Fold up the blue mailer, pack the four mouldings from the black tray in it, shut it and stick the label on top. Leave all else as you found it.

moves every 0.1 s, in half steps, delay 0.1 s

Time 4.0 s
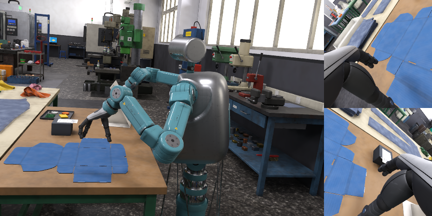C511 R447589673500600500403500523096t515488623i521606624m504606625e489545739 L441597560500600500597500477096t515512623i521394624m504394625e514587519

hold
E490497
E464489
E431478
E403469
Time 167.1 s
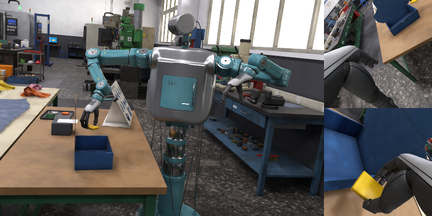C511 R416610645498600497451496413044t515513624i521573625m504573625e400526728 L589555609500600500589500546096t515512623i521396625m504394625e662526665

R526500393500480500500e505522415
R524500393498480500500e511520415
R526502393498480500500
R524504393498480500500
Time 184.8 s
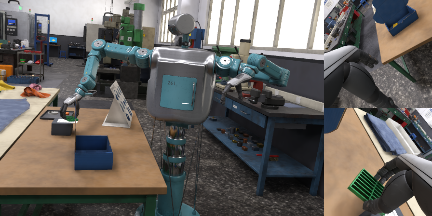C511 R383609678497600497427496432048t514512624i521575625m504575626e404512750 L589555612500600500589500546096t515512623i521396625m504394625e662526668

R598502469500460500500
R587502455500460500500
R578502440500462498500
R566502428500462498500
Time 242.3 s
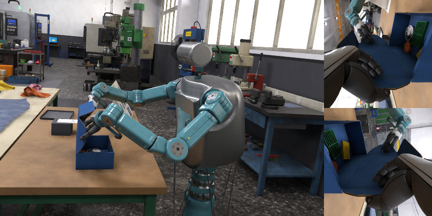C511 R406598639445573459535475410032t516525623i521570625m504574624e470583728 L425598570432573508515525404031t515474623i521432624m504426624e521598543

R505504491498510499500t499494502i500504501m500500501 L499502510504490501500t501499500i500497500m500499500
R505504491502506501500t500495501i500501501m500499501 L499502512500494500500t501494500i500504500m500506500
R503504488502504501500t500499500i500501500m500501500 L497504512498496499500t501493499
R503504488502504501500t501501500i500497500m500498500 L497504512498496499500t501490498i500507499m500506499
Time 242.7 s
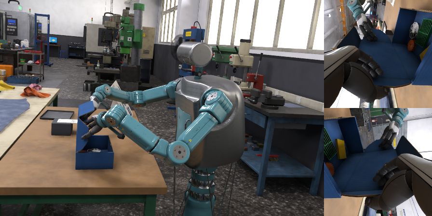C511 R407599637443573461528473408038t514519624i521571626m504573625e471584729 L425599572431572505522527406025t515471623i521434624m505429624e523602544

R503504488t501506499i500497499 L497504510t501491497i500505498m500504499
R503504490504502501500t502515497i500491498m500496499 L497502510499500498500t501490497i500504498m500503499
R501504490t502523494i500487496m500494498 L497502510t502485495i500507498m500504499
R500504492t502523494i500488497m500494498 L497502510500500500500t502485495m500504499
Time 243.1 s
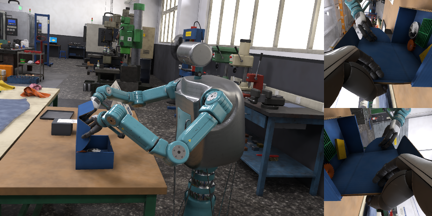C511 R408599635442573463526474407026t515526623i521564624m504570624e471584729 L425599573432573503523526406013t515465621i520441622m505434623e523602545

R502502492t502520494i499492498m500495499 L499502510t503482494i500509498m500508499
R503502490498500499500t502513496i500497499m500498499 L499502510i500508498m500508499
R503502490t501510497 L497502510500498500500t502485495i500508498m500507499
R503502490t501509496i500498499m500499499 L498502508t502484494i499510497m500506499
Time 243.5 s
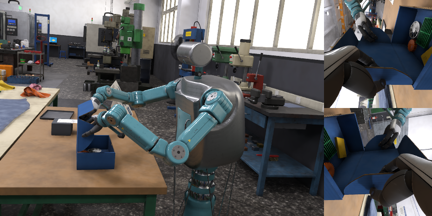C511 R408600634442573463526473407004t516540620i521555621m504564623e471584728 L424599575431573503524526406000t516459620i521446622m505440623e523602545

R503502490503500505500t502516494i499492498m500493499 L500504508498498501500t502483493i499511496m500507498
R503502490504500507500 L500506508495500505500t502482493i499513495m500507498
R505502491504500507500i500491497m500494499 L499506510492500506500t502481492m500507498
R505502491504500507500t502516494i500488496m500495500 L497508510493502504500i500514494
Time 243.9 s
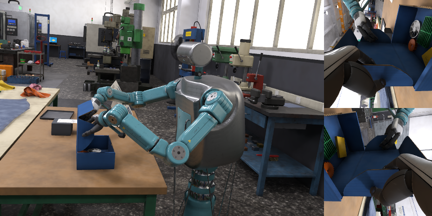C511 R409600633440571464526476407000t516542620i520554622m504558622e471584728 L424599576430571500524525406000t516458621i520447623m504443624e523603546

R505504491506498508500t502517493 L497508510491502504500
R505504489506498508500t502519492i499488495m500496500e498492499 L498510508491500504500
R503504490t502521491i499487494 L498510506
R500504492501498502500i500487495
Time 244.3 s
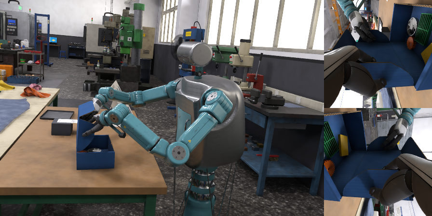C511 R410600632436569467527480406000t516540621i520553623m504554622e471584728 L424599577427568496524520405000t517458621i524447623m504445624e524603546

R500504494
hold
hold
R501504496502498494500 L500510506502500494500
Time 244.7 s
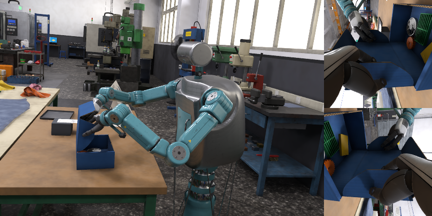C511 R409600632435569467527480406000t517540622i522553623m504554622e471583728 L424599577427568496524520405000t517458621i524447623m504445624e524603546

R502506499502496494500 L504510509i496515493m500503499
R512512501500496506500 L511516512496500505500
R522520504496498522500 L521524514493502519500
R530526504493498531500 L529530515489502530500
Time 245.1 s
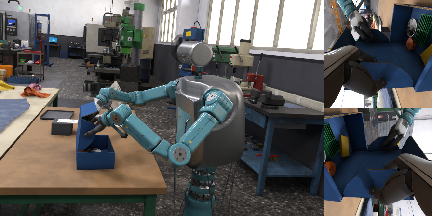C511 R411600632435568466528480406000t517540622i522553624m504554622e471584729 L426600578427568495525520405000t517459622i526448623m504445624e525605546

R530530504490498535500 L529536515490502535500
R528534504490498537500i498487493m501500500 L527540514490502537500i494515492
R526538503492500537500 L525542513488502536500
R526542503492500537500 L521544512488500536500
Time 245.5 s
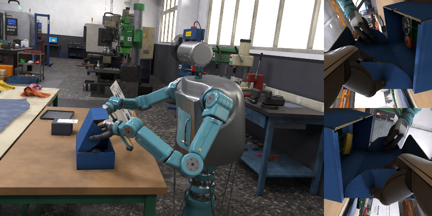C511 R417605634419544461534482408000t516540622i522553623m504554622e479591737 L433604580411544491519519404000t515459621i522447624m504445624e539614547

R524542503492498537500 L518544509488502534500t504480491i499515492m501501499
R516536502498496530500 L515536504486502527500
R510528503504496522500 L510528501483504516500
R502520507512496516500 L507520498482504505500
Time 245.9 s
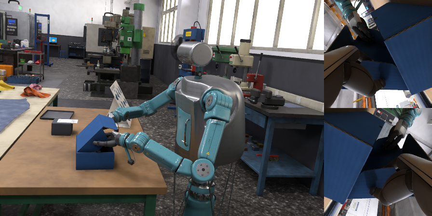C511 R421610636412522459539486409000t516541622i521553623m505554622e488600739 L436610581403522488515514402000t515458621i521446624m505445623e552619547

R498512508518496509500 L504512495482504499500
R496506505515498504500i498485493 L501508496487504496500
R496506501 L498506499t505480491i498517492
hold
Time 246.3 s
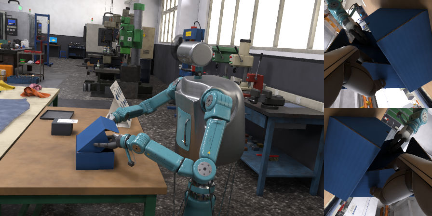C511 R421611637411520459541496409000t515542621i518554623m505555623e488597741 L437611580403519489512504401000t515458621i522447624m505445623e553617544

hold
Li493517490m500501500
Lt501489496i493511494
Lt499500500i501500500m500500499
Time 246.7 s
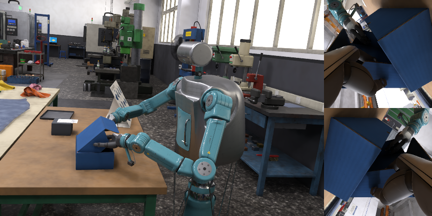C511 R421612637411520459541497409000t514542621i517554623m505555623e488597741 L437611580403519489512504401000t516459622i524447624m505445624e553617544

Rt505519491i503484492m500496498 Lt501501500i504499500m500499500
Lt501501500i503499500m500498500
Lt502501500i501498500m500497501
Lt502502500i501496500m500496500
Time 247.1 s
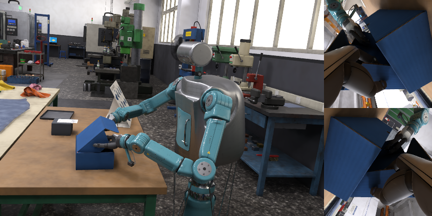C511 R421612637411520459541497409000t514542621i517553623m505555622e488597741 L437612580403520489512504401002t515462622i527446624m505443623e553617544

Rm500497499 Lt501507501i500492501m500495501
Lt500509501i496492501m499495501
Lt499506501
Lt499503501i496497501m499498501
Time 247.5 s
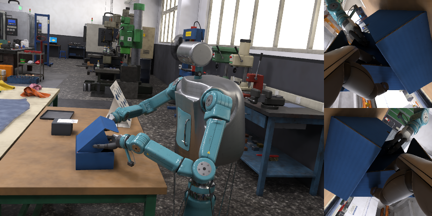C511 R421612637411520459541497409000t514542621i517553623m505555623e488597741 L437612580403520489512503401014t516467623i526439625m505438624e552617544

L520502504502500499500i497499501
L554504513505500497500e550514508
L581504521509500496500i499500500m500499500
L589504525510498494500
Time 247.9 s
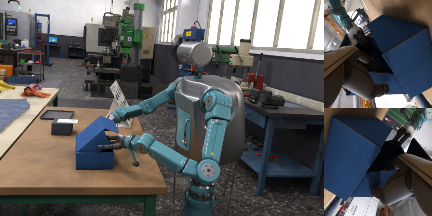C511 R421612637411520459541497409000t514542621i517553623m505555623e488597741 L445612582403522490512506401020t515471624i521436626m504436625e557618544

L585502514510498494500
L580498496510500493500e579492491
Ri502483491m500498499 L567494492507496490500t500505500i500495500m500495500e560496500
L545488504501490484500e529514529
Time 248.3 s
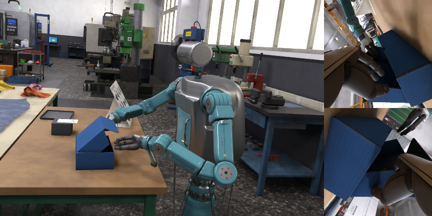C511 R421611637411520459541497409000t514542621i518553623m505555623e487597741 L463613584404528490513512402020t515471624i521436626m504435625e574619545

L527486522493484479500e493534560
Ri497486493 L514484539488480478500e465544586
L504484553486478477500e434544600
L490482564486476475500e405532602
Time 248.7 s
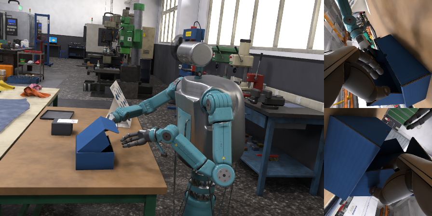C511 R421611637411520459541497409000t517541622i523553623m505555623e487597741 L468610589411540477526504404030t515475624i521431626m504431625e575625556

L487480567487476473500e386514578
L493472562488480476500e383494548
Rt503521491i497483492m500496500 L498468549492484485500e398484523
L496468534492486498500e425482508
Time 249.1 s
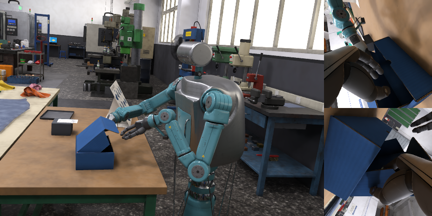C511 R421611637411520459541497409000t516542622i522553623m505555623e488597741 L467605602424551460541490409030t515475624i521431626m504431625e553628572

L492470521492490512500e455482483
L491470510490496526500e480482453
L495478503491500524500e496486449
Rt502522489m500497498 L498490499496500513500e500492471
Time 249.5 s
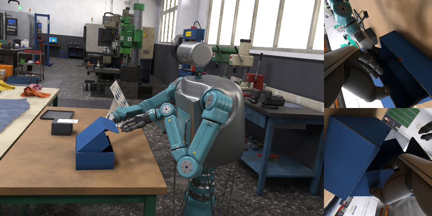C511 R421611637411520459541497409000t517541622i525553624m505554624e488597741 L466598606422540452548489413030t515475624i521431626m504431625e542625569

hold
hold
hold
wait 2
Rt503522490i495482491m500498499 L496502501
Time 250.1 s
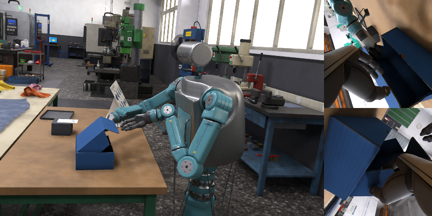C511 R421611637411520459541497409000t517541622i525553624m505555624e488597741 L466597606420537452548490413030t515475624i521431626m504431625e542624565

hold
hold
hold
hold
Ri500481490 L491504495499500502500
